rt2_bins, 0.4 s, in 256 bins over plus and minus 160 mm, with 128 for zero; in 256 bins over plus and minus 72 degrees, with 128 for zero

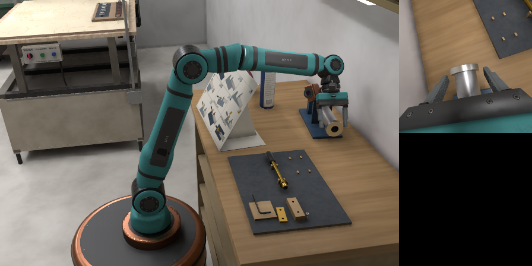R 795 -116 91, -8 -55 -83, -99 15 -1, 80. Base. Camera 93 -1432 863, 12 86 -49, 99 -15 -3

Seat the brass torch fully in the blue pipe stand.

0 115 108 173 132 128 129 69 128 128 128
